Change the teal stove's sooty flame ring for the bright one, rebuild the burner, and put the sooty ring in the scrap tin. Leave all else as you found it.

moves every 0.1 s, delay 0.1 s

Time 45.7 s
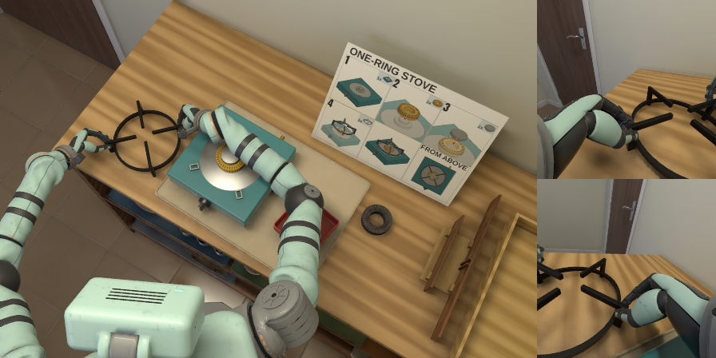C568 R441824417450586487474499597000t513533604i514547605m506537557e524788348 L392825404568571518526500403002t513468604i518454605m504453605e357783300

hold
hold
R501484499m500500498 L500484498
R502469498 L501470498
R507459495e508484506 L507460496
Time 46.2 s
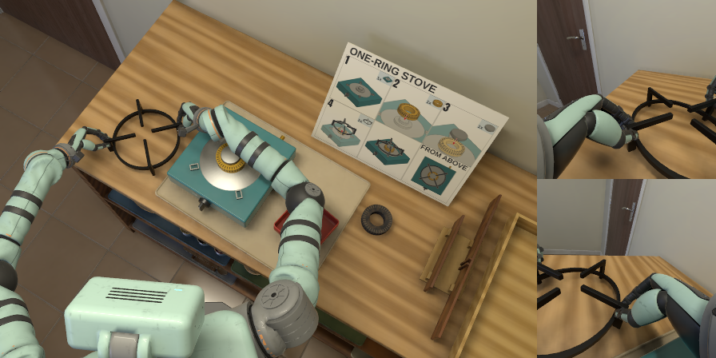C568 R441818417450586487474499597000t513533604i514547605m506537554e525785350 L392819404568571518526499403002t513468604i518454605m504453605e355780300

R514455493e514483504 L513455493501501500500
R525458490500501500500i506472484m500501499e523483501 L524457490
R534465487 L533464487500501500500
R541473485 L540473485
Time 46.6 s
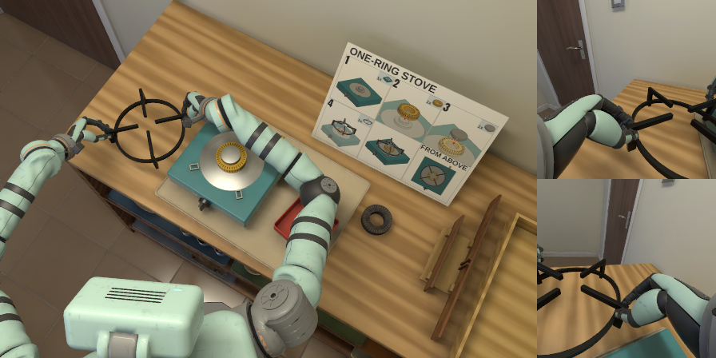C568 R449803414450586488476499597000t513533604i514547605m506538553e532780350 L400804401568571518525500403002t513468604i518454605m504453605e351772300

R544479484 L544479485500501500500
R546485482499500500500 L545484484
R547489481499501500500 L546489482500502500500
R547491481e535494475 L545491482e514498511
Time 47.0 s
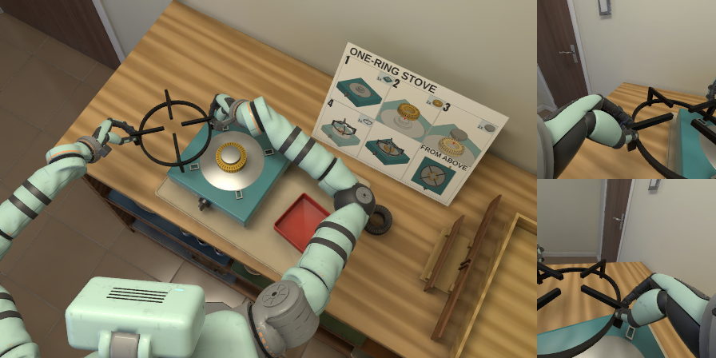C568 R471795406450586489477499597000t513533604i514547605m506538553e555773341 L422796394568571517524500403002t513468604i518454605m504453605e354767303

R546493482e533493473 L545492482e516499511
R546495482500500500500 L545494482500501499500e519502512
R544496482 L543496483500502499500
R539498483499501499500 L537498485t504472485i498521489
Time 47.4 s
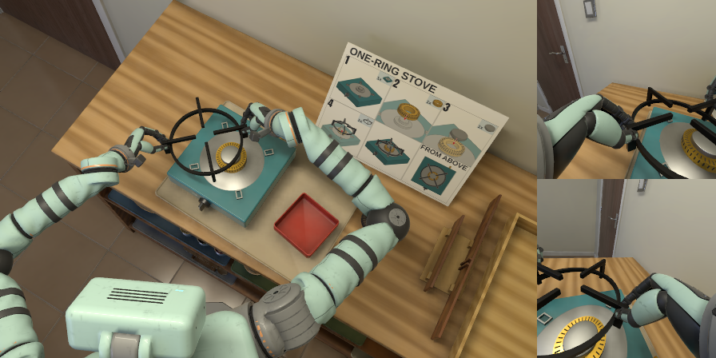C568 R492793399450586490477498597000t513533604i514547605m506538553e570769328 L442794388569571516523500403002t513468604i518454605m504453605e361768308

R532501485 L531501487500501500500
R522506489 L521506490
R513511493 L511511494
R506514496500500500500 L504514497
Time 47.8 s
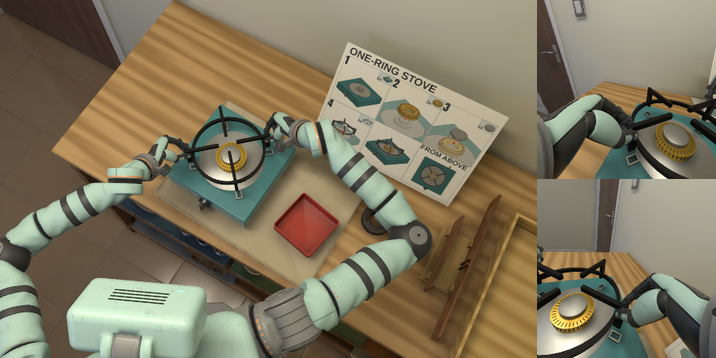C568 R502797395450586489478499598000t513533604i514547605m506538553e576766320 L453798384569571515522500402002t513468604i517454605m504453605e367772311

R501513498 L500513498
R500507499 L499507498
R500500498
L499498498
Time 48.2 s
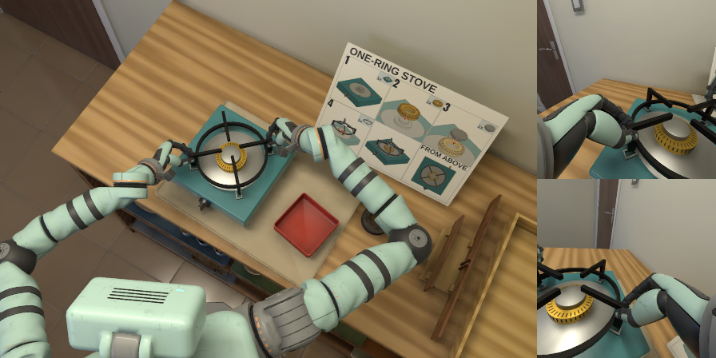C568 R503801395450586489479500598000t513533604i514547605m506538553e577768319 L453802384569571515522500402002t513468604i517454605m504453605e368775310

hold
hold
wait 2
R499498498 L498497498
hold
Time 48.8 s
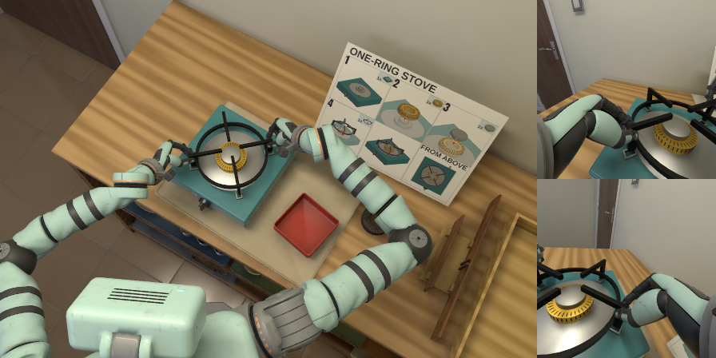C568 R503801395450586489479500598000t513533604i514547605m506538553e577768319 L453802384569571515522500402002t513468604i517454605m504453605e368775310

hold
hold
R500498498501500500500 L499500498501500500500
R499500498502500500500 L498501498502500500500
R499501498503500500500 L498502497503500500500
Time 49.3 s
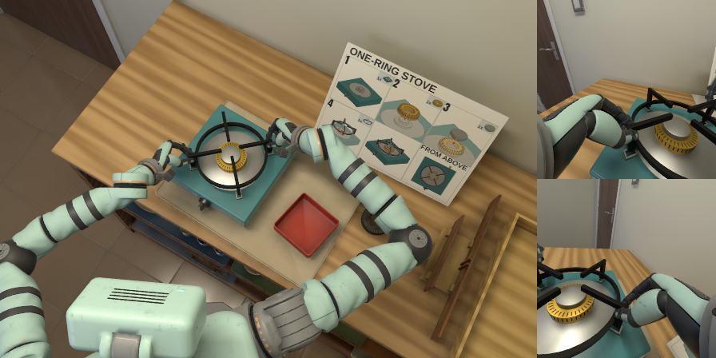C568 R503802395450586490479499598000t513533604i514547605m506538553e577768319 L453802384569571516522501402002t513468604i517454605m504453605e367775310

R499502498 L498502498
R500500498501499500500 L499501498
L499499498
hold
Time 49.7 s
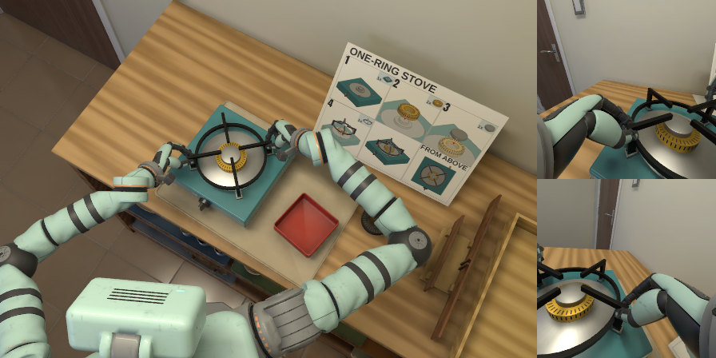C568 R503803395450586492478496597000t513533604i514547605m506538553e577770318 L453804384569570518522503402002t513468604i517454605m504453605e367778309

hold
R499498498 L498498498
R499500498501501500500 L498500498501501500500
R500500498t504527486 L498501499
R500500498 L499501499
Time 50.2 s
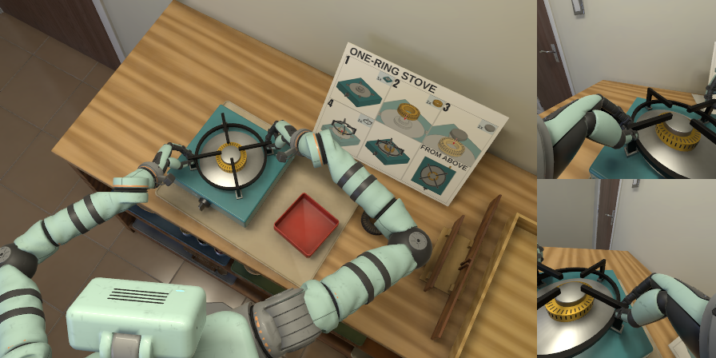C568 R502804395450586493479496598000t513533604i514547605m506538553e577770318 L453805384569570517521504402002t513468604i517454605m504453605e367778309

R500501498 L499501498
R500501498 L499501498
R500500499 L499500498
L499499498
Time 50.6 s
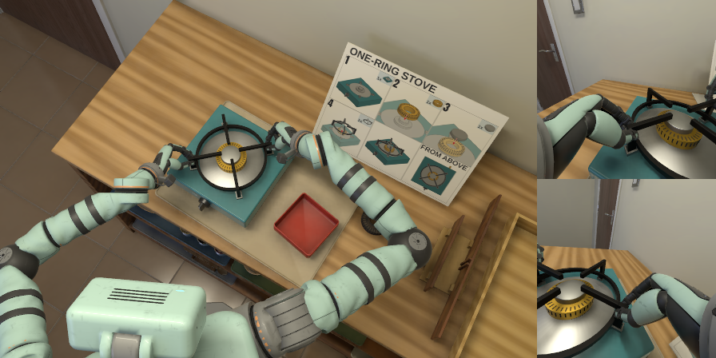C568 R503806395450586493479496598000t513533604i514547605m506538553e577771318 L453807384569570517521504402002t513468604i517454605m504453605e367779308

R499498498
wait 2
Rt502515494i503485493 Lt502485494i499511495m500505497
Rt499500500i500499500 Lt500501500i500501500m500501500
R500496498t500499500i499501500 L499497498i500499500m500499500
R499494498t500498500i499501500 L499495498t500501500i500498500m500498500
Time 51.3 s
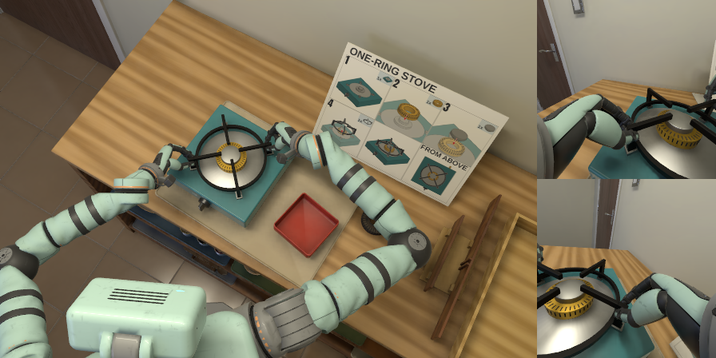C568 R502806395450586493479496598000t513531604i514548606m506538553e577771318 L453806384569570517521504402005t513470605i517453606m503453605e367779308

R499486498i499501499 L500486498t500501500i500498500m500497500
R501479498t500498499i499502499e501494501 L499478498t500502500i500497500m500497500e499485505
R509485494500504501500t500492500i499509500m500498503 L497480498t500508500i500492500m500492500e497485504
R519496488500509502500t500486500i500514500m500499503 L496484497t500512500i500487500m500487500
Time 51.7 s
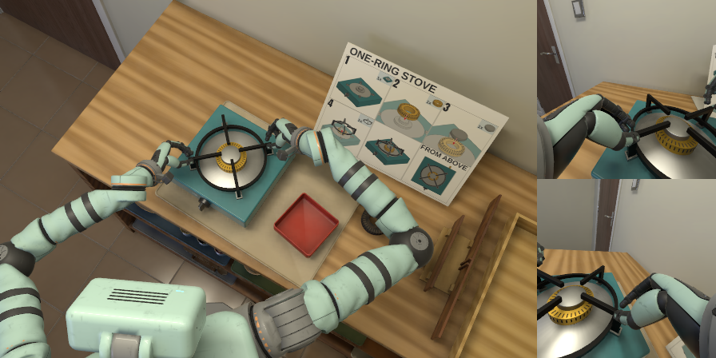C568 R503800394450586494480495598002t513529604i513550605m506538553e577769318 L452800384569570518521504402010t513472605i517450606m503449605e367776309

R529504481500514502500t500482500i500517500m500499506 L494484495t500516500i500484500m500484500
R537509476500517503500t500481500i500517500m499500505e516501460 L492481494t500517500i501483500m500482500
R541512474500517503500t500481500i500517500m499500505e515513452 L491480494t500518500i501482500m500483500
R544513473500517503500t500484501i500515501m500500503e511516450 L491480494t500518500i500482500m500482500
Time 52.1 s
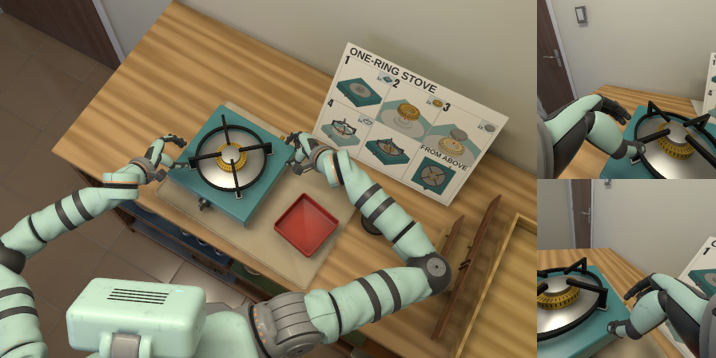C568 R517803387446584505502495600032t513509604i513571605m505537559e584767304 L449793382569570518521504402048t513490605i518430606m503430605e363771309

R545513472500516503500t500484499i500515498m500500502 L490479494t500517499i500486499m500483500
R545514472500515502500t500489498i500510498 L490480494t500511498i500490498
R544514472500515502500m500500501 L490480494
R544514472500515502500 L490479494
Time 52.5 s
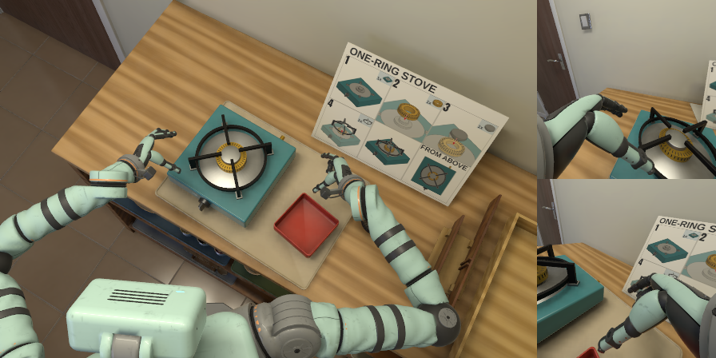C568 R538809376445581519526495596059t513491604i513588604m505536562e588774280 L445785380569570518521504402081t513509604i518413605m503411606e359766308

R544515472500515502500 L490479494
R544515472500515503500 L490480495t500501500
R543515472500516503500 L491480494
R540516473500517503500 L491481494
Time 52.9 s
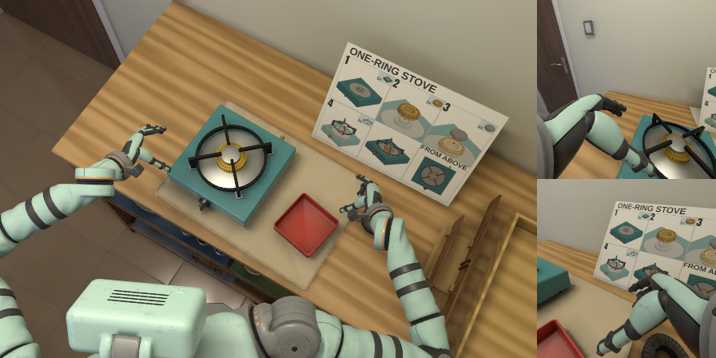C568 R558816364447579531548497588061t513489603i513589604m505536562e585778259 L441776378569570518521504402081t512511603i518411604m503410605e355760306

R534514476500516502500 L492483495
R527512480500514502500e485514478 L494486496
R520511486500510501500e488513486 L495490497500499500500
R513509491499507501500 L496493498
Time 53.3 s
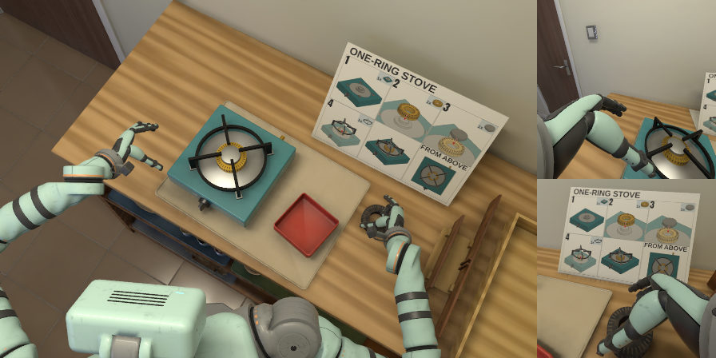C568 R572822355452577543566499575061t513489603i513589604m505536562e579783245 L438770376569570518521504402081t512511603i518411604m503410605e353755304

R506505495499504501500
hold
hold
L499498498
hold
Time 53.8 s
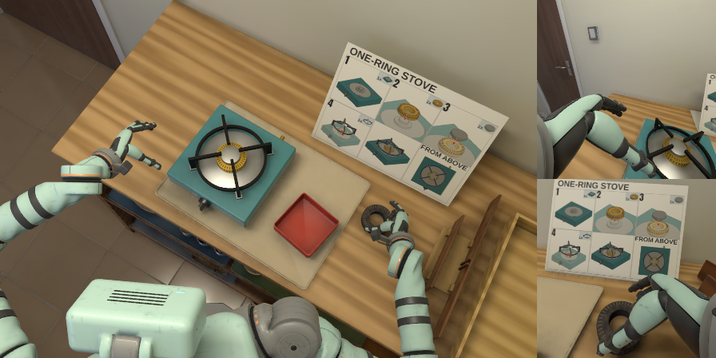C568 R575825354454577545570500572061t513489603i513589604m505536562e577786243 L438769376569570518522504402081t512511603i518411604m503410605e352754304

hold
Rt500497499i501504498m500501505
Rt500490495i502512494m499511520
Rt500484490i504517489m498542534
Rt499484488i504516488m499561525
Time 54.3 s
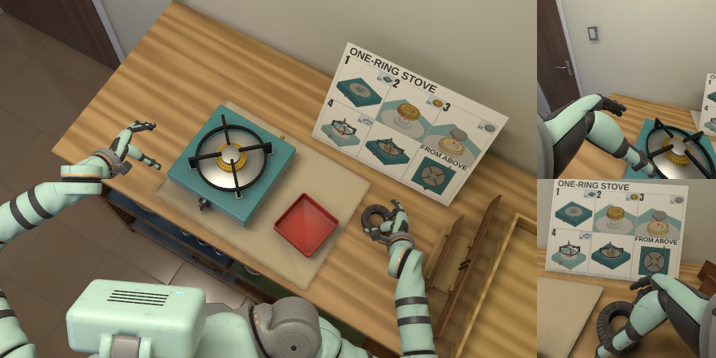C568 R575825354454577545570500572074t513483600i514597600m504541577e577786243 L438769376569570518522504402081t512511603i518411604m503410605e352754304

Rt500490492m499558508
Rt500495495
Rm500518493
Rt500499498
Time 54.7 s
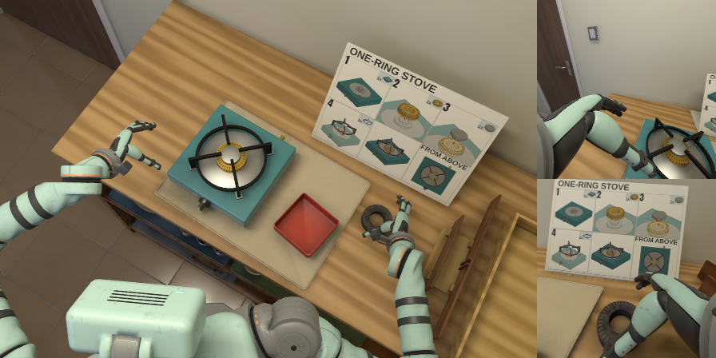C568 R575825354454577545570500572080t513469590i517610590m503606593e577786243 L438769376569570518522504402081t512511603i518411604m503410605e352754304

R499499499t500502502i500497503m500498503
R499504498t500508507i500492507m500489509
R499510498501501499500t500511509i500489509m500488509
R499512499t500510507i500488509m500488508
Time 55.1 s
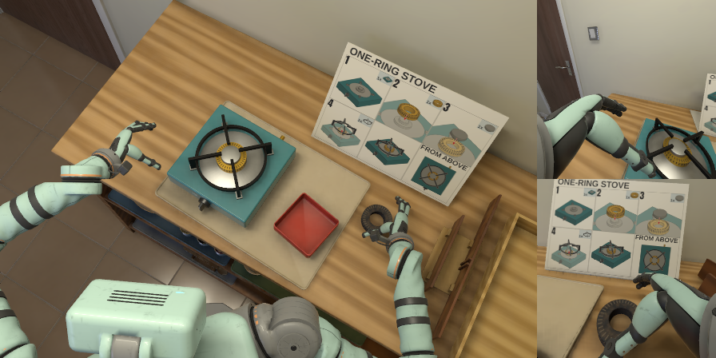C568 R575827354454577545570500572080t513474594i517605594m503603598e576786243 L438769376569570518522504402081t512511603i518411604m503410605e352754304

R499511499i500487508m500487506
R499510498t500504502i500486507m500488504
R499508499t500504502i500485504m500488502
R500504499t500506503i500488502m500493501
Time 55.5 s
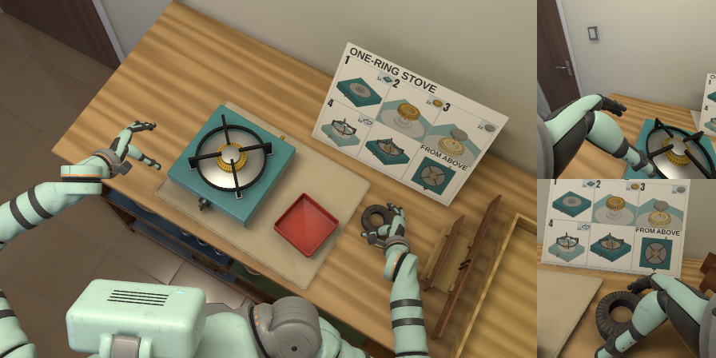C568 R575833354455577546570499571080t513483600i517586605m503586605e574791243 L438769376569570518522504402081t512511603i518411604m503410605e352754304

Rt500507503i500496500m500494500
Rt500508503i500503500m500495500
Rt500510502m499495500
Rt500509501m499499500
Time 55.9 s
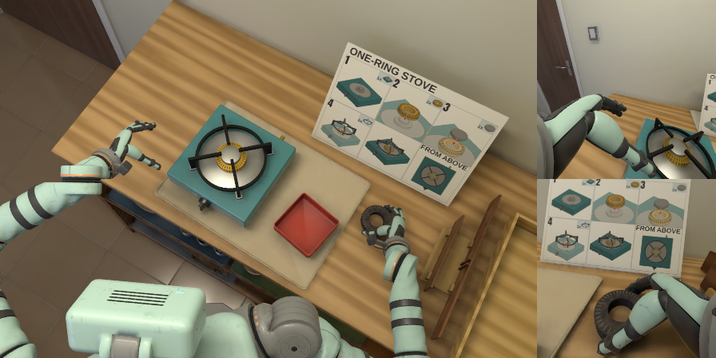C568 R575833354455577546570499571079t513491603i517584605m504582605e574791243 L438769376569570518522504402081t512511603i518411604m503410605e352754304

Rt500505501i500498500
Rt500515503i500489502m500493501
Rt500527502i500482502m500487500
Rt501535500i499479502m500485500
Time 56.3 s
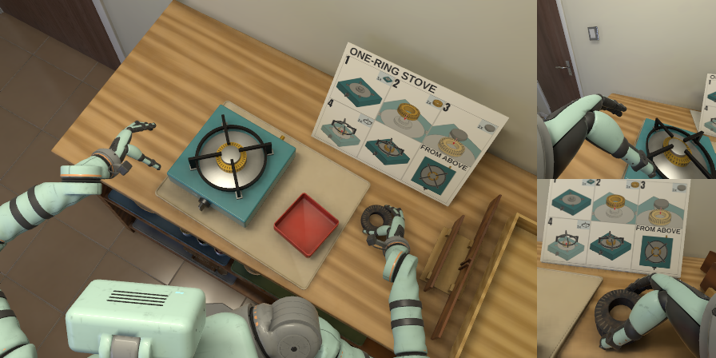C568 R575833354455577546570499571074t513495604i518582606m504582605e574791243 L438769376569570518522504402081t512511603i518411604m503410605e352754304

R499499499t501535499i499480501
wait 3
R498487499500499501500
R494474499500498501500
R485471498500493500500
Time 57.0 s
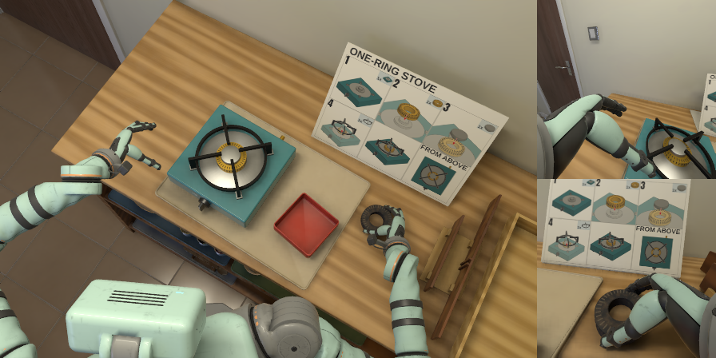C568 R575831354454576545570500572073t512496605i518581606m503582605e575789243 L438769376569570518522504402081t512511603i518411604m503410605e352754304

R474474497500488500500
R463479497500485500500e509483503
R455485496500483500500e507489506
R451490496500483501500
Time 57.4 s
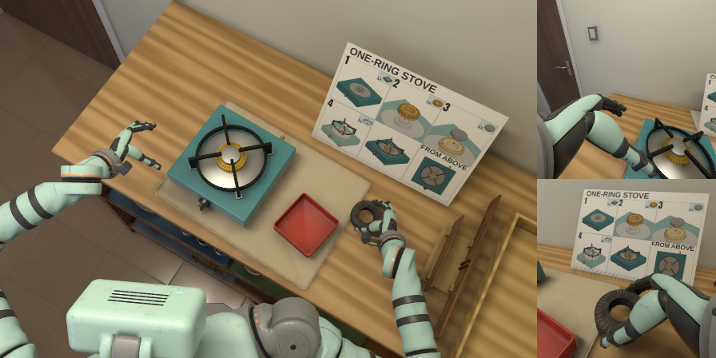C568 R563821353448577537558500582072t512496605i518581606m503582605e579781243 L438769376569570518522504402081t512511603i518411604m503410605e352754304

R450494495500483501500
R450496495500483500500
R452497496500483500500
R460498497500484501500
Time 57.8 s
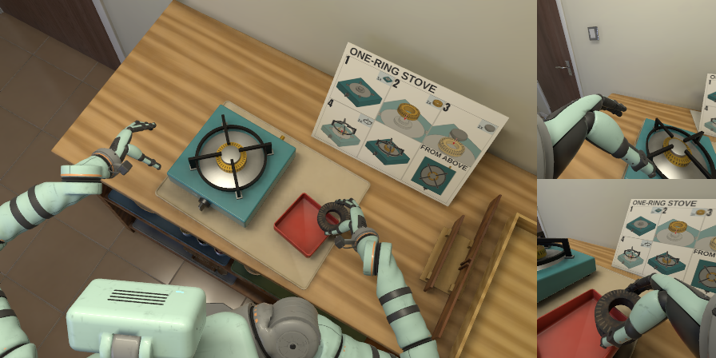C568 R539819350440577520532500595072t512496605i518581606m503582605e583778250 L438769376569570518522504402081t512511603i518411604m503410605e352754304

R469500497500486501500
R478502497500489500500
R485503498500493500500
R493502499
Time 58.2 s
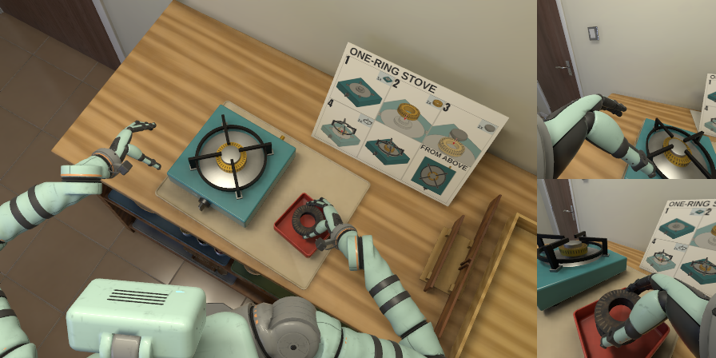C568 R527820349437577508514501599072t512496605i518581606m503582605e585777257 L438769376569570518522504402081t512511603i518411604m503410605e352754304

R498499499500499500500
hold
hold
R500504498501501501500
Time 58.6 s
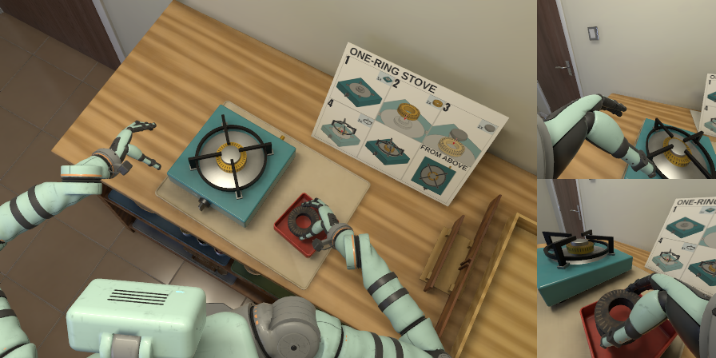C568 R525821349436577507512501599072t512496605i518581606m503582605e585777257 L438769376569570518522504402081t512511603i518411604m503410605e352754304

R500510498
R500512498501501500500
R500512498
R500511499
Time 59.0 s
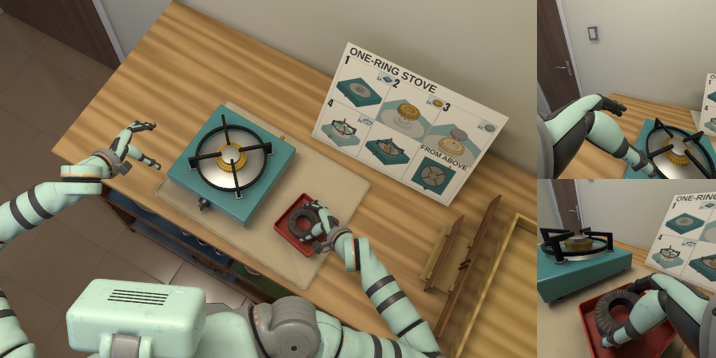C568 R526826348436576509514500599072t512496605i518581606m503582605e583781256 L438769376569570518522504402081t512511603i518411604m503410605e352754304

R499510499
R499507499
R500504499
hold
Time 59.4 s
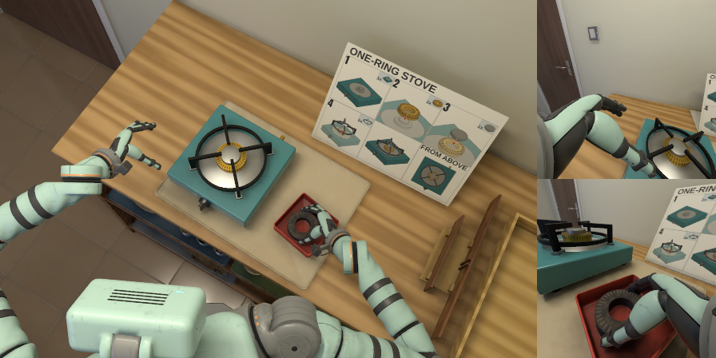C568 R526831349436576509514499599072t512496605i518581606m503582605e583783256 L438769376569570518522504402081t512511603i518411604m503410605e352754304

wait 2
Rt502525501i498485501m501489500
Rt500508501i499495501m500496500
R499498499t500499500i500501500m500501500
R499496499t500499500i500501500
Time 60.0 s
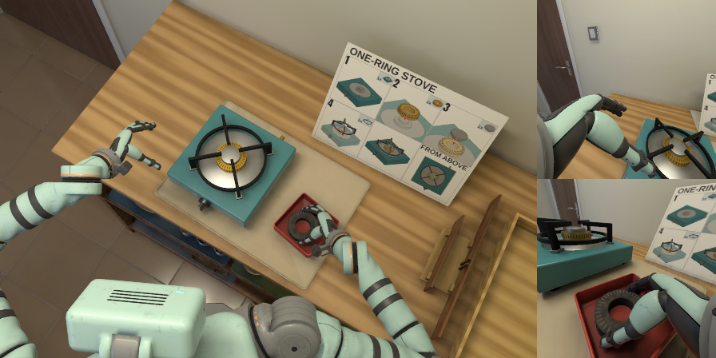C568 R526831349436576509514499599076t512494604i518582606m504583605e583783256 L438769376569570518522504402081t512511603i518411604m503410605e352754304

R500487499t500499500i500501500m500502500
R500477498t500499500i500502500m500503500
R500467498t500496499i500505499m500507500
R501459499i500505499e505482501
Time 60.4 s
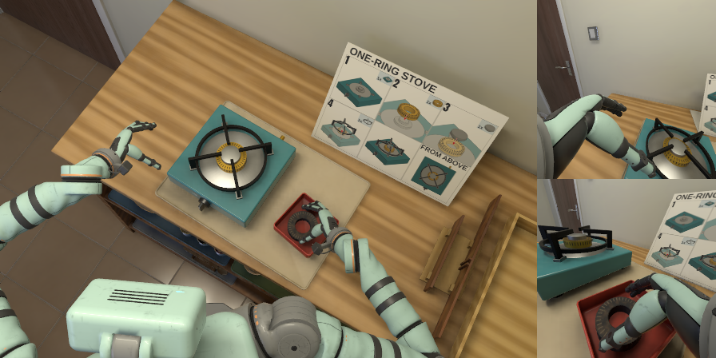C568 R526824348436576509514500599080t512492604i518585606m504585605e584780256 L438769376569570518522504402081t512511603i518411604m503410605e352754304

R506456498e505477498
R512457497i500502499e505474494
R517464496t501499500e502478490 Le500501500
R520471495e497490488
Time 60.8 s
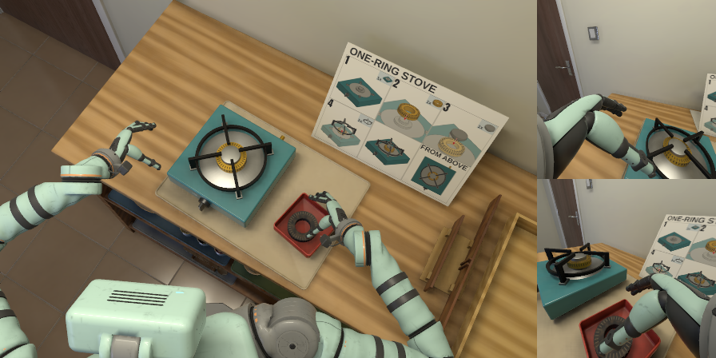C568 R531804348436577509514500599080t512489603i518587605m504590605e586768253 L438769376569570518522504402081t512511603i518411604m503410605e352754304

R520478496e496502487
R516483496i500504499e496504491
R509490497
hold
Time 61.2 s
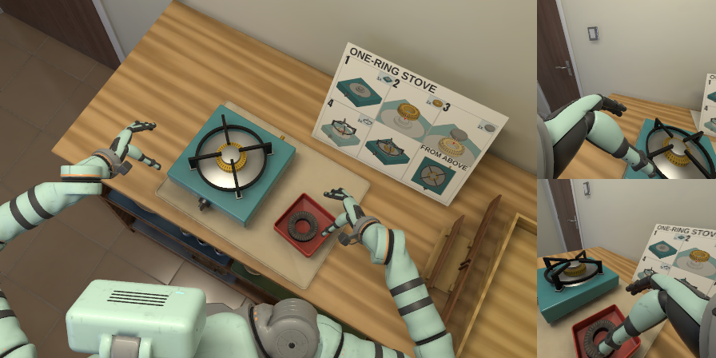C568 R538797346436576509514500599080t513489603i518589604m504590605e585768249 L438769376569570518522504402081t512511603i518411604m503410605e352755304

hold
hold
hold
hold
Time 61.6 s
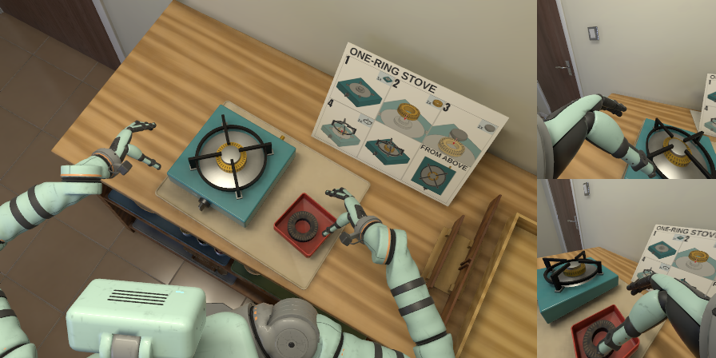C568 R538797347436576509514500599080t513489603i518590604m504590605e585768249 L438769376569570518522504402081t512511603i518411604m503410605e352755304

hold
hold
hold
hold
